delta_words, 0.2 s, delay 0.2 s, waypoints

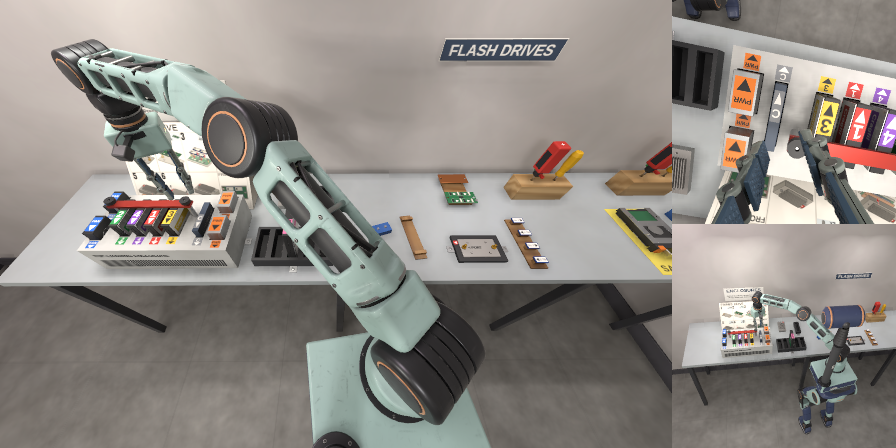R -413 442 455, 0 100 0, -89 0 -45, 37. Base. Head -9 53. Camera 689, 0 79 61, 100 0 0

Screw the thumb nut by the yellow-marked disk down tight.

R right 73 up 50 near 58 tipaway 0 B500500500
